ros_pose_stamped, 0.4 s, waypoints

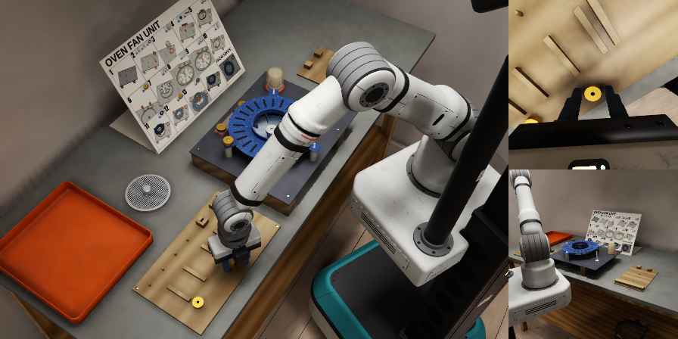R 143 545 27, 0 0 -100, -12 -99 0, 38. Base. Camera -401 826 1170, 52 -32 -79, -52 -85 0
pose: {position: {x: 0.1425, y: 0.5454, z: 0.0266}, orientation: {x: 0.998, y: -0.060, z: 0.001, w: 0.001}}
gripper: {position: 0.0383}
base: {forward: 0.0000, left: 0.0000, turn_left: 0.000}

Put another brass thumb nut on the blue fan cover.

pose: {position: {x: 0.1425, y: 0.5460, z: 0.0229}, orientation: {x: 0.998, y: -0.060, z: 0.001, w: 0.001}}
gripper: {position: 0.0133}
base: {forward: 0.0000, left: 0.0000, turn_left: 0.001}
